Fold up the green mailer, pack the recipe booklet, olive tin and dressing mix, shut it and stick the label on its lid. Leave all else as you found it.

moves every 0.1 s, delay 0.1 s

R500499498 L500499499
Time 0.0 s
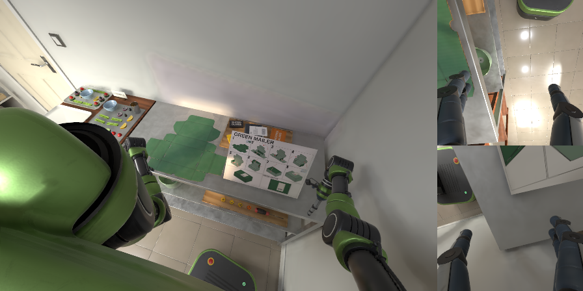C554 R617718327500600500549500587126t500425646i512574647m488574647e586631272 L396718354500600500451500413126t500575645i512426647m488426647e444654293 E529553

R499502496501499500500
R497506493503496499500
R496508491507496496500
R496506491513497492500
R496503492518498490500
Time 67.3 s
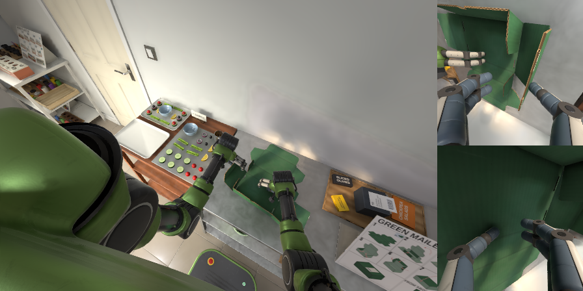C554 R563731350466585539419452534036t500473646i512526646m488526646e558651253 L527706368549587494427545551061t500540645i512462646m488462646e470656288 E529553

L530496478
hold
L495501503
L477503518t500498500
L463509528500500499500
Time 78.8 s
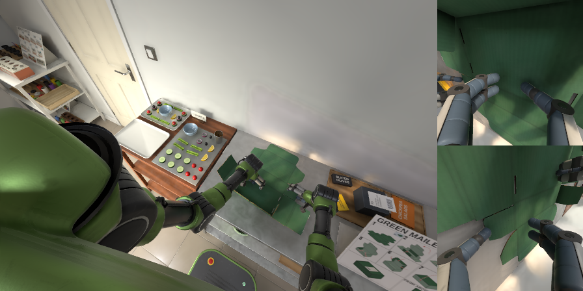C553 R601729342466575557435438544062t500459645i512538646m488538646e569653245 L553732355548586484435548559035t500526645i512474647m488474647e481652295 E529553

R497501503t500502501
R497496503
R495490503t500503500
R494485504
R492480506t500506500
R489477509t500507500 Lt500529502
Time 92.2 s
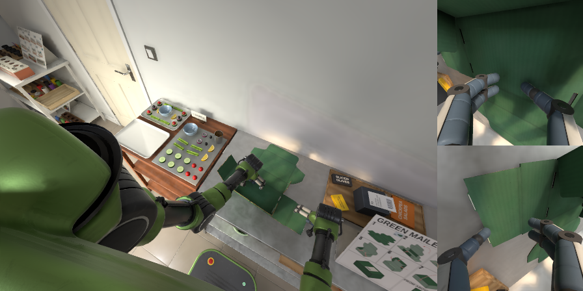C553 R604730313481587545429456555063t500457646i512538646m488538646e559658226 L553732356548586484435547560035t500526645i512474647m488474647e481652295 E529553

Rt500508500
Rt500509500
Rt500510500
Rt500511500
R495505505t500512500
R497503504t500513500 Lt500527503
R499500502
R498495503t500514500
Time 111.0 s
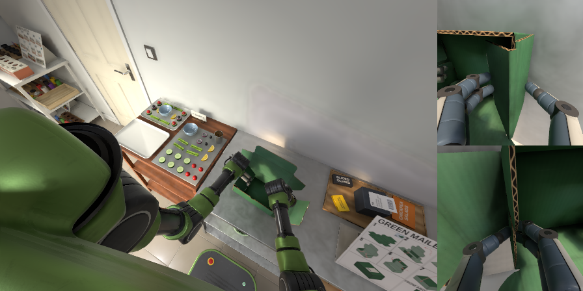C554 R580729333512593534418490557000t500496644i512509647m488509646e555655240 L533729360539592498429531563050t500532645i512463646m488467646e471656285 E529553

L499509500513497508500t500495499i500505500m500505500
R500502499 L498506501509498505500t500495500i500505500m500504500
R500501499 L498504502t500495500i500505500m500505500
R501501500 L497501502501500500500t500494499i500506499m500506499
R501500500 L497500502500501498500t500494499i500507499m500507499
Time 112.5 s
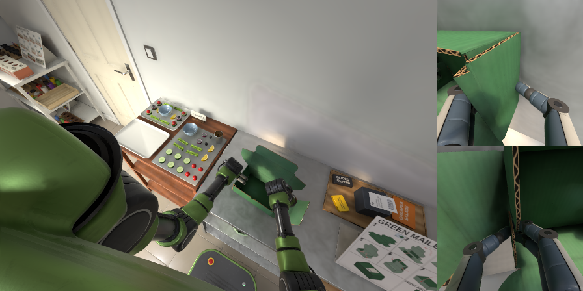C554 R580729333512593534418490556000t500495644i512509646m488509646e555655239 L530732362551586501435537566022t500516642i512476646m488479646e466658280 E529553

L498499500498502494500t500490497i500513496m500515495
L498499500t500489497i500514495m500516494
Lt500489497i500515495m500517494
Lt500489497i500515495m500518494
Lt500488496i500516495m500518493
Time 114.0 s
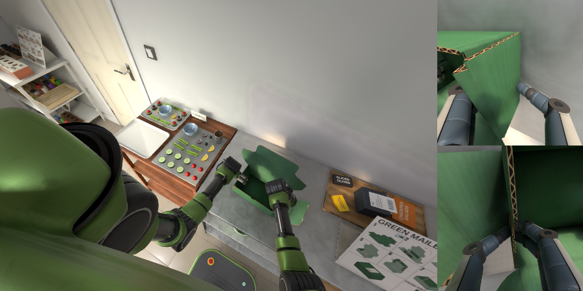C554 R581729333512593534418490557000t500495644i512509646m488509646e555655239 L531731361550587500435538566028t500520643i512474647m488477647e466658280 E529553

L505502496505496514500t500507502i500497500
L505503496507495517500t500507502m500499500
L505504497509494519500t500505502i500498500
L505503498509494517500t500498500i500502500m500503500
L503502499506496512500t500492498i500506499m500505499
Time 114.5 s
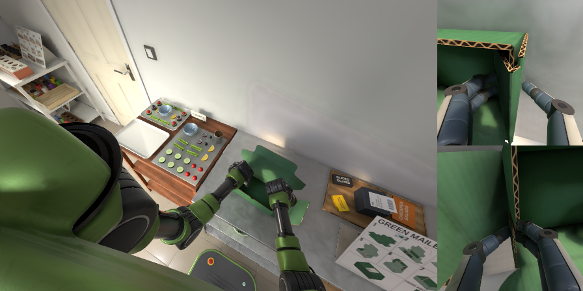C554 R581729333512593534418490557000t500495644i512509646m488509646e555655240 L533732360529595511424516563040t500529646i512470647m488474647e471657283 E529553

Lt500488497i500509499m500508498
Lt500493498i500505499m500505499
Lt500495499
Lt500498500m500501500
Li500500501
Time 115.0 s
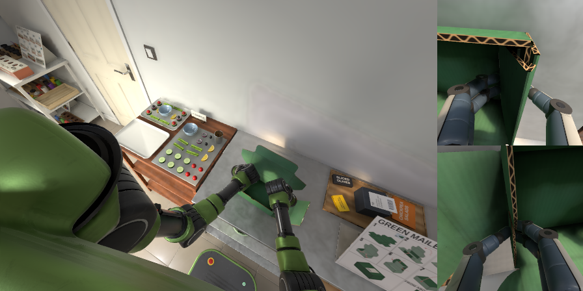C554 R581729333512593534418490557000t500495644i512509646m488509646e555655239 L533733360524596514422510562030t500524645i512475646m488478646e473656283 E529553

L499498500499501497500t500489497i500506499m500507498
R500500499 L497497501497502493500t500478491i500515495m500515495
L495497502496503490500t500471486i500522492m500521492
R499499500 L495497502495504488500t500476488
L495497502495504487500t500479491i500519493m500521492
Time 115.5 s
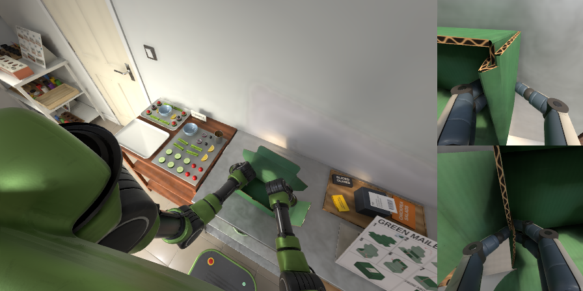C554 R581729332512593534418490557000t500495644i512510647m488507645e555655239 L532732361532594510425519564010t500511640i512484644m488485644e470657282 E529553

R499499501 L496498501496504487500i500518493m500520491
L496498501496503488500t500484494m500520491
R500499500 L497499501496503490500i500517493m500520491
L497498501497503490500
L497498500497503491500
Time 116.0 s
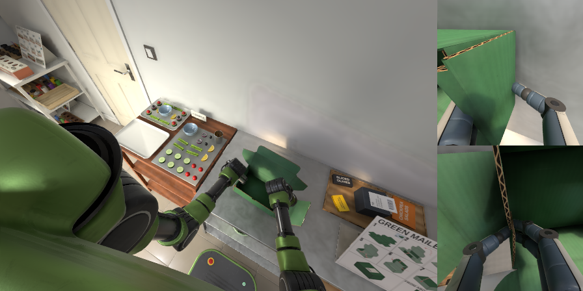C554 R581728333512593534418490557000t500495644i512509646m488508646e555655239 L531732362546589503432533565006t500510641i512486644m488488645e467657281 E529553

L497498500497503490500
L497498500497504490500
hold
Lt500480491
L498497499
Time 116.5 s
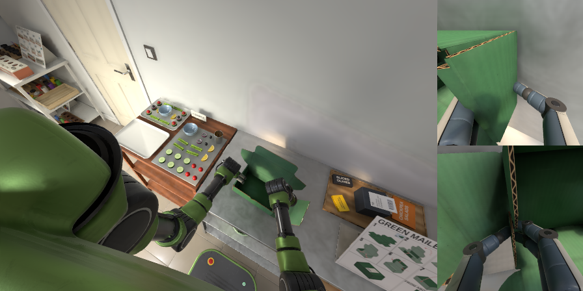C554 R581728333512593534418490556000t500495644i512509646m488509646e555655239 L530732362552585501436538566008t500512642i512487644m488489645e466658280 E529553

hold
hold
hold
L499501497503502494500
L499505497507501493500
L498509496509501492500
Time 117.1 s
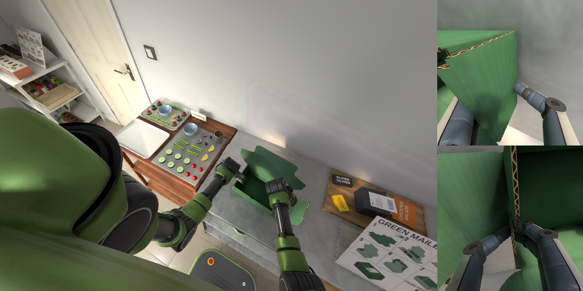C554 R580728333512593534418490556000t500496644i512509646m488509646e555655239 L530732362553585503436538567007t500512642i512487644m488489645e464658279 E529553

L499510496509501493500
L499513496509500493500
L499517496509501493500t500481491i500513495
L499519496t500479488m500514492
L498519496
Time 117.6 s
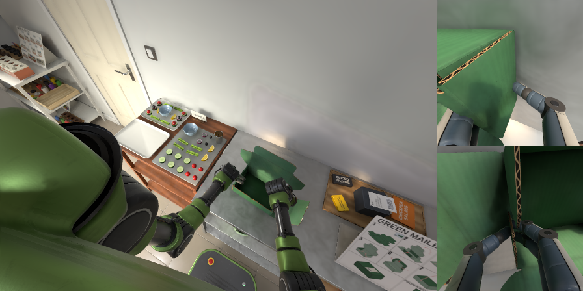C553 R581728333512593534418490556000t500496644i512509646m488509646e555655241 L530734364555583513435532569004t500511642i512489642m488491644e463658277 E529553

L498519496
hold
L498513495
L498507495
L498500495
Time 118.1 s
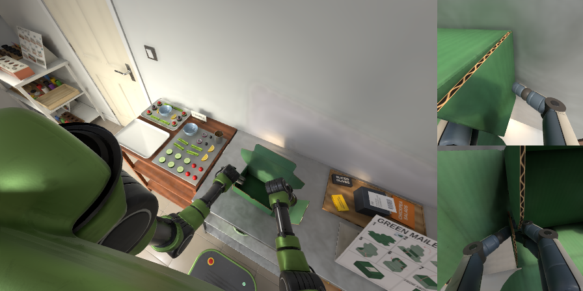C553 R581728334512593534418490556000t500496644i512509646m488509646e555655241 L530735364554583514434531569004t500510640i512489642m488490645e463658278 E529553

L498493495
L498492495
hold
hold
hold
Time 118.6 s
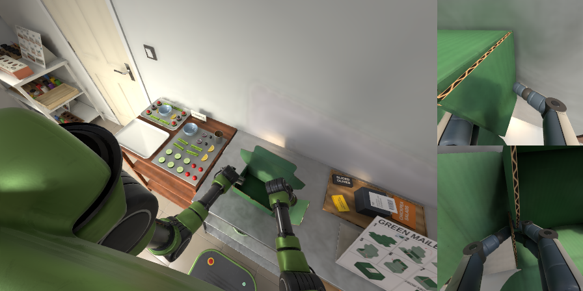C554 R581727333512593534418490556000t500496644i512509646m488509646e555655239 L530733362555582516435531570004t500512641i512489643m488491644e461658273 E529553

hold
hold
R501502500t500513493i500487494m500487495 L500498497t500489495i500506498m500507497
R501501500t500499500i500499500m500499500 Lt500500499i500499500m500500499
R501500500t500499500i500501500m500501500 L500497497t500501500i500498500m500498500
R501499500t500498500i500503500m500503500 L500496497t500501500i500497500m500497500
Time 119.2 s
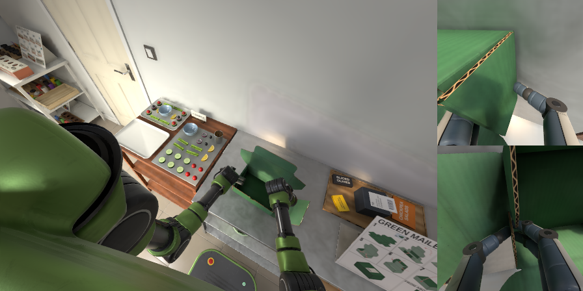C554 R581728333512593534418490556000t500494644i512509647m488510646e555655239 L530732362557581516436531570008t500515642i512489643m488491644e461659273 E529553

R501498501t500497500i500504500m500503500 L501492497500502499500t500501500i500497500m500496500
R500496500t500490500i500508500m500508500 L501485497499500502500
R498486499501500500500t500480500i500515500m500516500 L501471498495499507500i500498500
R496475497t500475501i500522500m500523501 L500459499491498511500t500501500m500498501
R495463494t500477501i500521500m500521501 L502450499488498515500i500499501m500497501
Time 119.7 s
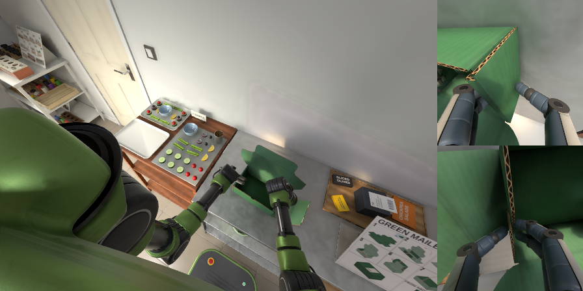C554 R581725333512593534418490556024t500480645i512520647m488521646e555655238 L530726361555583513436532570013t500516642i512485643m488487644e461658273 E529553

R497457489500500502500m500513500 L507451496486498517500t500503502i500496502m500493501
R506455477499499505500 L523463489484499516500t500505503i500495503m500493502
R517457466498498510500 L540481481484500515500t500505503i500494503m500494502
R533470457499497513500i500501500 L548504477485500513500t500504502m500496501
R546484453501497516500 L546522477487500511500t500503501i500497501
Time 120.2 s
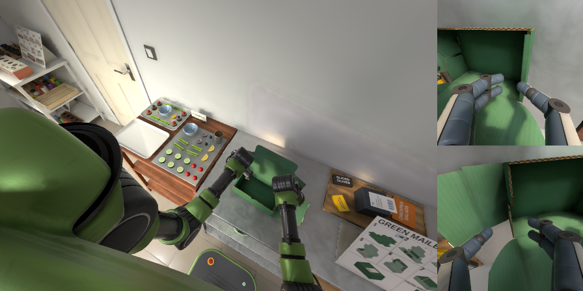C554 R583708325505594533418485556059t500461646i512538647m488538647e556657229 L538712358536593496428530562025t500522645i512480646m488479647e475655286 E529553

R555499453503497516500 L531541484491500507500
R558507456505497516500 L515552490
R559511458505496516500 L503547496
R556512460505497515500 L499535498
R540508471503498510500 L499523500
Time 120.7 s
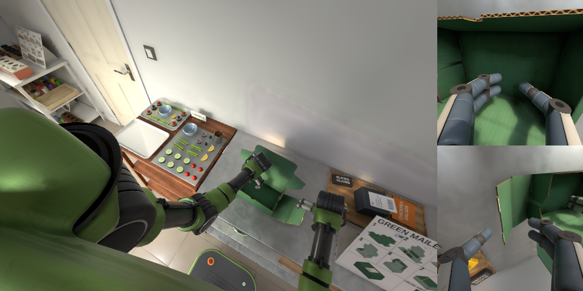C554 R604708308481591537422463550060t500461646i512538647m488538647e558658221 L547729353528595486425530559029t500524645i512478646m488477646e483652292 E529553

L499517500
L499511500
hold
R500500500 Lt500505502
Lt500506502
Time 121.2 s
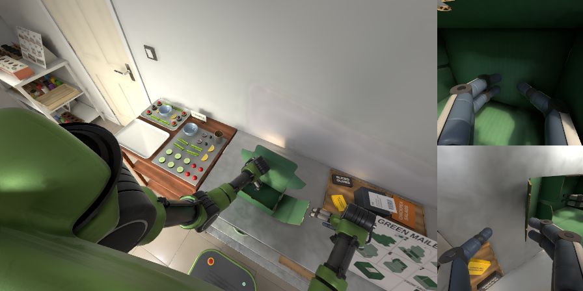C554 R612710303474588539424457548060t500461646i512538647m488538647e559658222 L547734354528595487425530559025t500519644i512478646m488477646e484651294 E529553

R500500500 Lt500508502
Lt500509503
Lt500510503
hold
R498499499 Lt500511504
R498498499 Lt500512504
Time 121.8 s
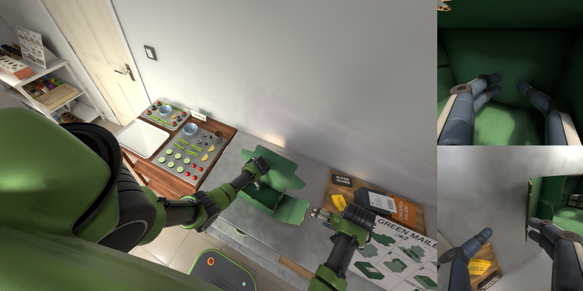C554 R613710302475589539424457548060t500461646i512538647m488538647e560658222 L547733354528595487425530559025t500520644i512478646m488477646e484651294 E529553

Lt500513504
R499499499 Lt500514504
Lt500514504
Lt500515504
Lt500516504
R499506502501499501500
R499525505502498505500 Lt500517504
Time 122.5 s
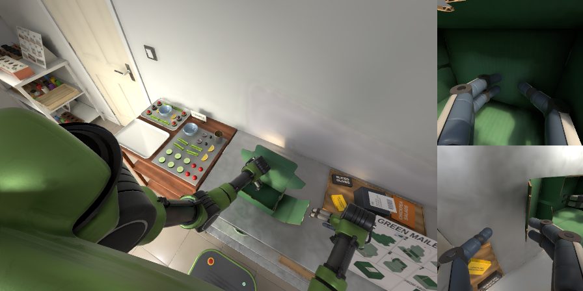C553 R612710302474588539424457548060t500461646i512538647m488538647e559658222 L548733354528595487425530559026t500521645i512478646m488477646e485651294 E529553

R496541509503497509500
R489540514503497511500 Lt500518503
R482525518504497510500
R475506521503498508500 Lt500518503
R471494523503499507500 Lt500519503
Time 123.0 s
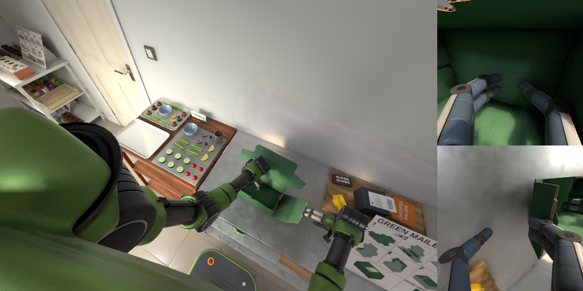C553 R607722308461582541429445543060t500461646i512538647m488538647e562658226 L547733354528595487425530559027t500522645i512478646m488477646e484651294 E529553

R469486523503499508500
R468484523503499510500 Lt500519503
R468485523503499511500 Lt500520503
R468488523502499511500
R468492522502499511500
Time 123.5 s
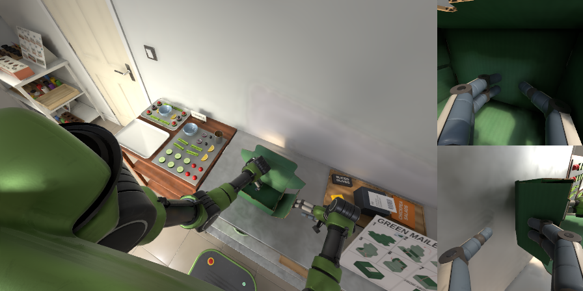C553 R594717317450575544436434540059t500461646i512537647m488538647e563657229 L548733354528595487425530559028t500523645i512478646m488477646e484651294 E529553

R469496522502499510500 Lt500520503
R469501521502499508500 Lt500520503
R470506519502500506500i500502500 Lt500521503
R471510518
R473514517501500499500
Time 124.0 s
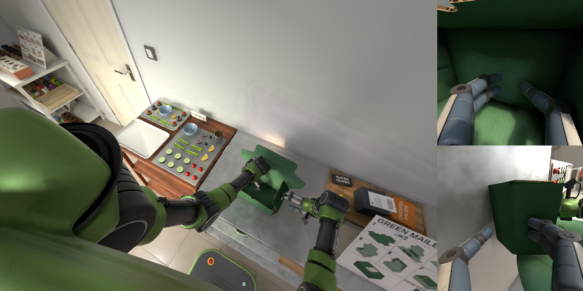C553 R582717326442568545444426537060t500461646i512539647m488538647e563657232 L548733354528595487425530559028t500523645i512478646m488477646e484651294 E529553

R475517516500500494500
R478519513499501488500 Lt500522503
R482518509498502483500
R487515505498502481500
R492508503498501486500
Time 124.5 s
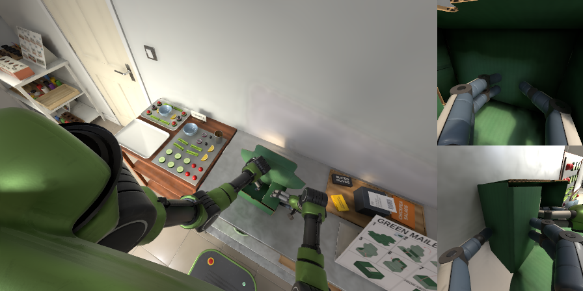C553 R574724330454576545433437539061t500461646i512540646m488538647e559657232 L548733354528595487425530559028t500523645i512478646m488477646e485651294 E529553

Ri500498500
R499501501500500497500 Lt500523503
hold
Ri500497500
hold
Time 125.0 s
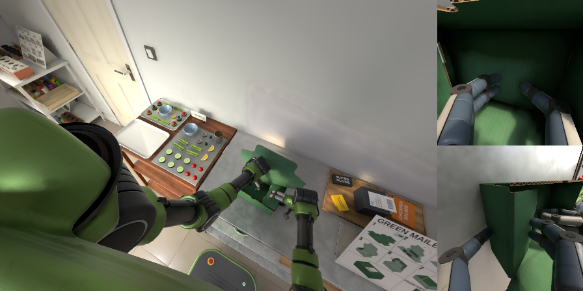C553 R574725330459579545429441540061t500461646i512540646m488538647e558657231 L548733354528595487425530559029t500523645i512478646m488477646e485651294 E529553

R499501501499500498500t500504500i500499500m500496500
R498504502496502492500t500505500m500495500
R497508504493503486500t500505500i500500501m500495500 Lt500524504
R496512504491504481500t500501500i500499500m500499500
R496513504491504479500t500505499i500494500m500497500
R496514503492504479500t500505499i500493499m500496499
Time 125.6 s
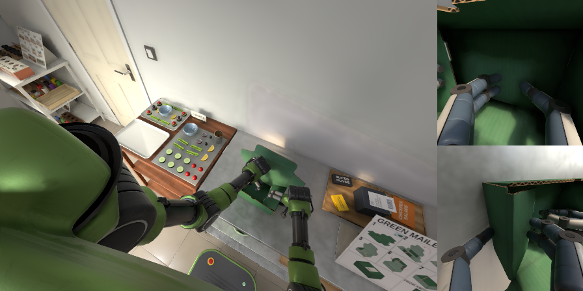C553 R573728331473588540423456546055t500465646i512539647m488535647e557657235 L548733354528595487425530559029t500524646i512478646m488477646e485651295 E529553

R498512503494504480500t500506499m500495500
R499510502495504483500t500505500i500495500m500495500
R500509501496503486500t500506499i500496500m500496500
R501506500t500506499i500495500m500495499 Lt500524502
R502504499t500507499i500494500m500494499
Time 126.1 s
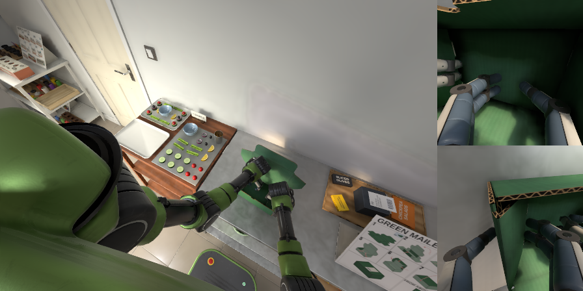C553 R574732331498594533417480553043t500471645i512533646m488530646e555656239 L548733354528595487425530559029t500524646i512478646m488477646e485651295 E529553

R502501499501500500500t500507499i500494499m500494499
R503500498503499502500t500507499i500493499m500493499
R503499498505499503500t500508499i500492499m500492499
R503499498506498504500t500508499i500492499m500492499
R502499497507498505500t500509498i500491498m500491498
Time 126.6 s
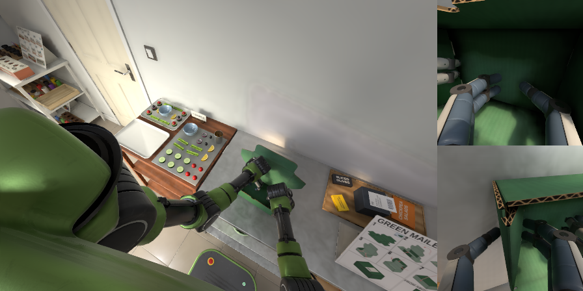C553 R575732330498593536417478551031t500478644i512528646m488525646e555657235 L548733354528595487425530559029t500524646i512478646m488477646e485651294 E529553

R502499497508497506500t500509498i500490498m500489498
R503500497508497506500t500510497i500489497m500488497
R503500497508497506500t500511497i500489498m500488497
R502499498507497505500t500511496i500488497m500487496
R502499498507497505500t500511497i500487497m500486496 Lt500525502
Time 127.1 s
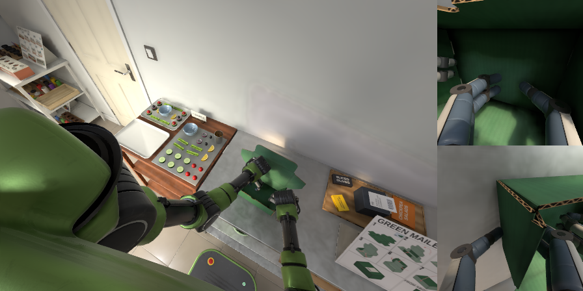C553 R576732329489588546417466545025t500482644i512525646m488522646e556658228 L548733353528595487425530559029t500523645i512478646m488477646e485651294 E529553

R502499498507497504500t500511496i500486496m500485495
R502499498506497504500t500512496i500486496m500484495
R501498498t500513496i500485495m500483494 L496508500
hold
Rt500514495i500484495m500483493
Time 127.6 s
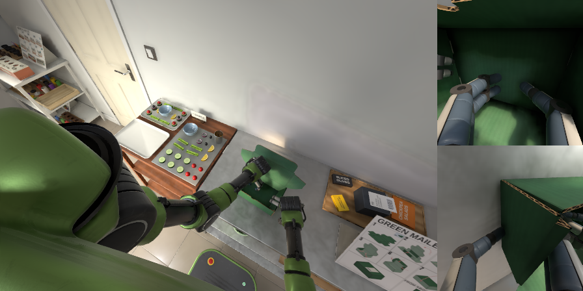C553 R576733329483584551418459539019t500485643i512521646m488519646e555658225 L548733354528595487425530559030t500525645i512478646m488477646e485651294 E529553

Rt500515494i500484494m500482492 Lt500523503
R500497500501500500500
Rt500516494i500484494m500481492 Lt500522503
Rt500517493i500483494m500481492
R499497500t500517493i500483493m500480491 Lt500521503
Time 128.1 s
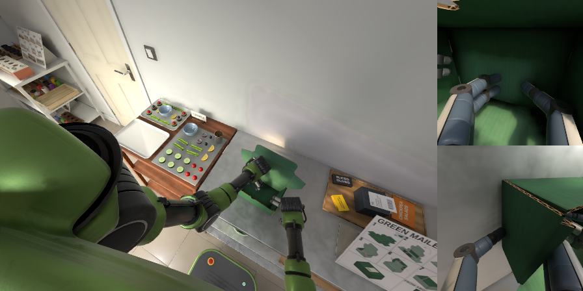C553 R576733329483584552418459539015t500486643i512519646m488517646e555658225 L548733354528595488425530559031t500526645i512478646m488477646e484651294 E529553

R499497500501500501500
Rt500518492i500483493m500480491 Lt500520503
Rt500516493i500485494m500483492
R498496501500500501500t500507498i500494498m500493498 Lt500519503
R497495502499500500500t500499500i500501500m500501500
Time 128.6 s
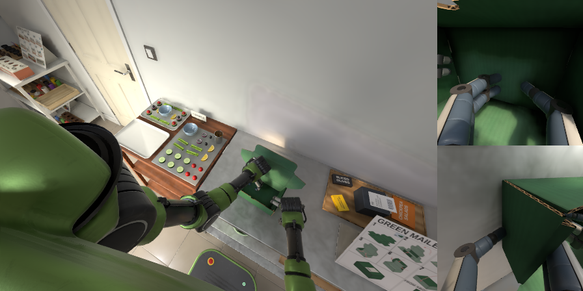C553 R576733328483584552418459540014t500486643i512517646m488516646e555658224 L548733354528595488425529559031t500526645i512478646m488477646e484651294 E529553

R495494502498501500500t500498500i500502500m500502500
R494494503497501500500t500499499i500504500m500503500
R494495503495502498500t500499499i500504500m500504500 Lt500518503
R495497504493502496500t500496500i500506500m500507500 Lt500517504
R495500504490504492500t500495500i500506499m500508499
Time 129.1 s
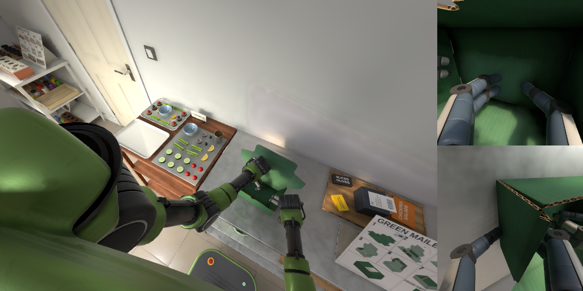C553 R575731330485586548418462543027t500478645i512523647m488521647e555658228 L548733354528595488425529559031t500526646i512478646m488477646e484651294 E529553

R495503504487505489500t500495501i500505500m500505500
R495505505485506487500t500496501i500503500m500502500 Lt500517503
R496506505484506486500i500503500m500501500
R498504504487505489500t500504499i500497500m500498500 Lt500517502
Rt500509498i500493499m500494499 Lt500517502
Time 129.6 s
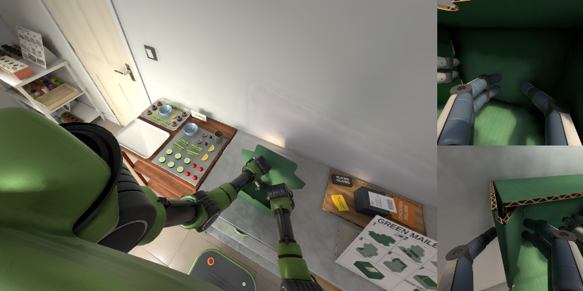C553 R574732331502595532417484554040t500471646i512530646m488527646e555655240 L548732354528595488425529559030t500525647i512478646m488477646e485651294 E529553

Rt500513496i500489498m500490498
Rt500512496 Lt500517502
Rt500509498i500495499m500495499
Rt500505499i500500501m500500501
Rt500503500i500503501m500502501
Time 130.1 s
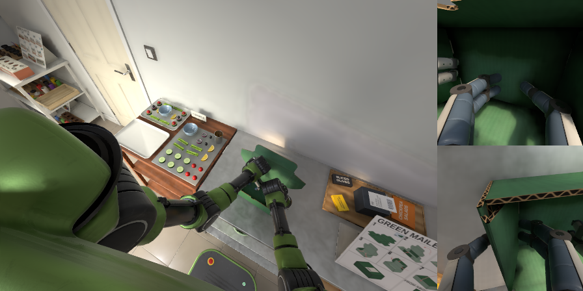C553 R574733331506596528418489556027t500477644i512522645m488519645e554655242 L548733354527595488425529559031t500525646i512478646m488477646e484651294 E529553

R498498501502499502500t500511497i500497499m500496499 Lt500515502
R500498499505498504500t500522492i500487496m500487495
R502497497509497507500t500530486i500479492m500481492
R503496497511496508500 Lt500515503
R503495498511496509500t500526487i500483494m500483494 Lt500514503
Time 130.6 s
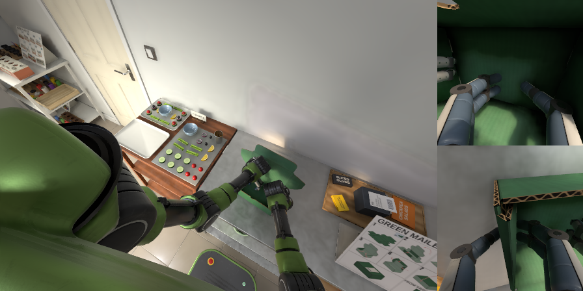C554 R575733329501594533417483554014t500484642i512515644m488514644e555656236 L547732354527595488425529559032t500526645i512478646m488477646e484651294 E529553

R502495498511496508500t500523489m500483493 Lt500513503
R502496498510496508500t500521491i500483494m500482493
R501496498510496507500t500520491i500483493m500481492 Lt500512503
R501497499509496506500i500482492
R501497499509497505500t500520491i500481492m500480491 Lt500512503
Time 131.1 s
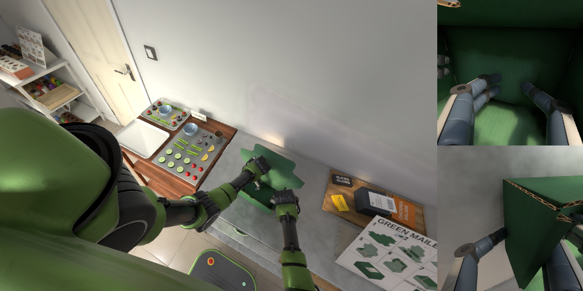C553 R576732329489589545417467546006t500489641i512513645m488512645e555658228 L547732354527596488425529559031t500526645i512478646m488477646e485651294 E529553

R502496499508497505500
R502495498508497505500 Lt500512503
R502495498507497504500 Lt500512504
hold
hold
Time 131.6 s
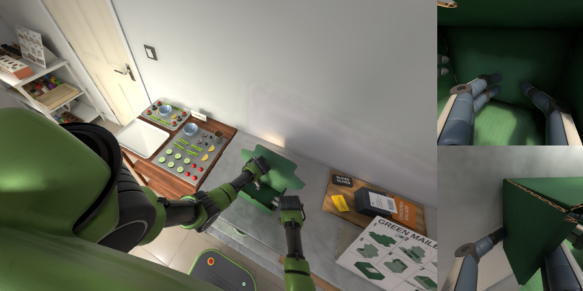C554 R577733328484585550418460541007t500488642i512513645m488511646e556658224 L548733353527595488425529559029t500523645i512478646m488477646e485651293 E529553

hold
Lt500514503
hold
R500495500505498502500 Lt500515503
R500498499507499498500
R499502499510500494500i500482491m500481489
R499506499511500493500 Lt500515502
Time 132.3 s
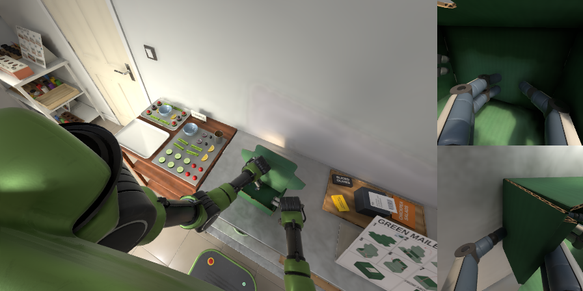C554 R577733328486584552418461541007t500488643i512512645m488511646e555658223 L547733354527595488425529559028t500523646i512478646m488477646e484651293 E529553

R498508499510500493500
R498512499510499493500 Lt500515502
R498515498510499493500i500485493
R498518498t500524487i500486494m500485491
R499519498508498496500
